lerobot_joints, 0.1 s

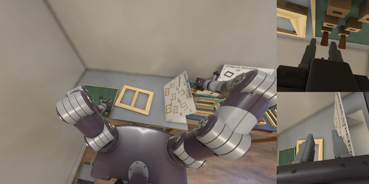R joints 34 13 36 92 -99 -46 -89, 525 -316 348, 69 39 -62, 4 -87 -50, 40. L joints 46 30 84 68 135 52 -1, 401 363 77, 78 1 -62, -1 100 0, 31. Torso joints 881. Base. Camera 12 11 885, 55 8 -83, 15 -99 0
{"right_j1.pos": 34.5, "right_j2.pos": 13.4, "right_j3.pos": 36.3, "right_j4.pos": 91.6, "right_j5.pos": -99.2, "right_j6.pos": -45.7, "right_j7.pos": -89.1, "right_grip.pos": 42, "left_j1.pos": 46.2, "left_j2.pos": 29.6, "left_j3.pos": 84.0, "left_j4.pos": 67.7, "left_j5.pos": 135.1, "left_j6.pos": 52.4, "left_j7.pos": -1.2, "left_grip.pos": 33, "t1.pos": 881.4, "forward.pos": 0.0, "left.pos": 0.0, "turn_left.pos": 0.0}

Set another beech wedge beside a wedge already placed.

{"right_j1.pos": 34.4, "right_j2.pos": 13.4, "right_j3.pos": 36.2, "right_j4.pos": 91.5, "right_j5.pos": -99.3, "right_j6.pos": -45.7, "right_j7.pos": -89.0, "right_grip.pos": 42, "left_j1.pos": 45.8, "left_j2.pos": 32.6, "left_j3.pos": 82.7, "left_j4.pos": 65.0, "left_j5.pos": 135.0, "left_j6.pos": 51.8, "left_j7.pos": -0.4, "left_grip.pos": 33, "t1.pos": 881.4, "forward.pos": 0.0, "left.pos": 0.0, "turn_left.pos": 0.0}
